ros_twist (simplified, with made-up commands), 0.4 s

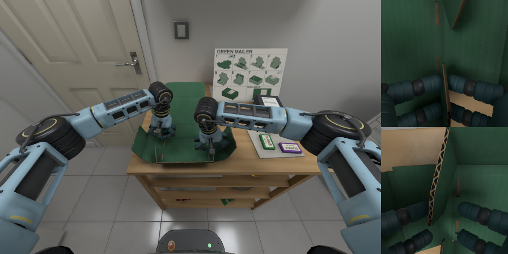R 452 -95 29, 6 -21 -98, 0 98 -21, 27, tips 19 -22 109, 19 21 109, -19 22 109, -19 -22 109. L 511 130 31, -8 12 -99, 0 99 12, 0, tips 19 7 110, 19 -9 109, -19 -9 110, -19 8 109. Base. Head 0 47. Camera 134 0 502, 68 0 -73, 0 -100 0

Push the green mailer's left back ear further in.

right_twist: {linear: {x: 0.000, y: 0.000, z: 0.000}, angular: {x: 0.00, y: 0.00, z: 0.00}}
right_gripper: {position: 0.028}
right_thumb: {thumb_x: 0.000, thumb_y: 0.000, thumb_z: 0.000}
right_index: {index_x: 0.000, index_y: 0.000, index_z: 0.000}
right_middle: {middle_x: 0.000, middle_y: 0.000, middle_z: 0.000}
right_ring: {ring_x: 0.000, ring_y: 0.000, ring_z: 0.000}
left_twist: {linear: {x: -0.028, y: 0.000, z: -0.015}, angular: {x: 0.00, y: -0.62, z: 0.00}}
left_gripper: {position: 0.000}
left_thumb: {thumb_x: 0.000, thumb_y: -0.007, thumb_z: -0.013}
left_index: {index_x: 0.000, index_y: 0.014, index_z: -0.016}
left_middle: {middle_x: 0.000, middle_y: 0.014, middle_z: -0.018}
left_ring: {ring_x: 0.000, ring_y: -0.014, ring_z: -0.016}
cmd_vel: {linear: {x: 0.000, y: 0.000}, angular: {z: 0.000}}
head: {pan: 0.00, tilt: 0.00}
